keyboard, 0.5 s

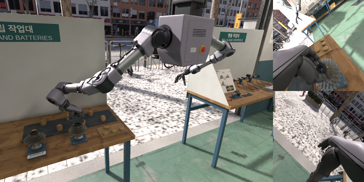R 457 464 1616, 0 100 0, -62 0 79, 96, tips 15 -12 123, 26 105 124, 5 106 125, -16 106 122, -40 102 103. L -363 549 932, 0 100 0, -80 0 -60, 35, tips 15 -21 125, 23 -71 126, 5 -71 125, -12 -43 55, -28 -40 51. Base. Camera 666, 1 33 94, 100 -3 0

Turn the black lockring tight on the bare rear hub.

L> z9 thumb 0 6 0 index 0 -5 0 middle 0 -5 0
